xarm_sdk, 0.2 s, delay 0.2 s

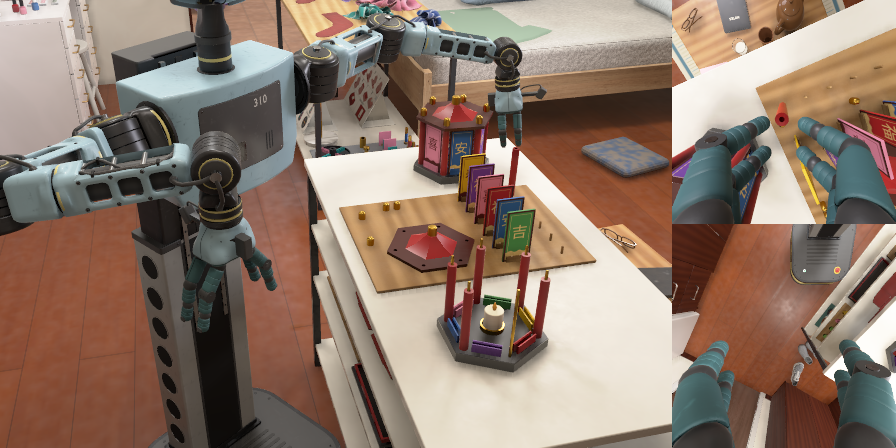R 386 -275 314, 0 0 -100, 0 100 0, 112, tips 19 -66 131, 19 66 131, -19 66 131, -19 -66 131. L 248 760 173, 13 8 -99, 53 -85 0, 28, tips 18 22 131, 19 -22 131, -19 -22 131, -19 22 131. Base. Camera 1118 -829 979, -58 63 -51, 74 68 -1
right.set_servo_cartesian([385.7, -274.7, 314.2, -180.0, -0.1, 180.0])
right.set_gripper_position(850)
right.move_thumb(18.6, -65.8, 131.2)
right.move_index(18.6, 65.7, 131.2)
right.move_middle(-18.6, 65.7, 131.2)
right.move_ring(-18.6, -65.7, 131.2)
left.set_servo_cartesian([247.7, 759.9, 173.1, 179.9, -8.9, 32.0])
left.set_gripper_position(213)
left.move_thumb(18.2, 21.9, 130.7)
left.move_index(18.6, -22.4, 130.6)
left.move_middle(-18.6, -21.9, 131.0)
left.move_ring(-18.6, 22.0, 130.9)
base.move(0.0, 0.0, 0.0)

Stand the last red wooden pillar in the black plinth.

right.set_servo_cartesian([385.6, -274.8, 314.2, -180.0, 0.0, 180.0])
left.set_servo_cartesian([244.0, 759.8, 153.6, 179.9, -8.9, 32.0])
left.set_gripper_position(212)
left.move_thumb(18.2, 21.8, 130.7)
left.move_index(18.6, -22.2, 130.6)
left.move_middle(-18.6, -21.3, 131.1)
left.move_ring(-18.6, 21.6, 130.9)
